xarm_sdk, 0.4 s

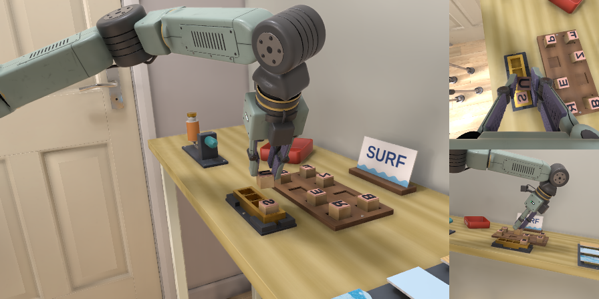R 653 -377 96, 25 47 -84, 89 -46 0, 25. Camera 247 -811 303, 57 77 -28, 79 -61 -7
arm.set_servo_cartesian([652.9, -377.5, 96.4, -179.9, -32.3, 62.4])
arm.set_gripper_position(175)

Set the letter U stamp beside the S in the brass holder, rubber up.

arm.set_servo_cartesian([643.1, -374.6, 86.8, -179.8, -32.0, 73.3])
arm.set_gripper_position(118)
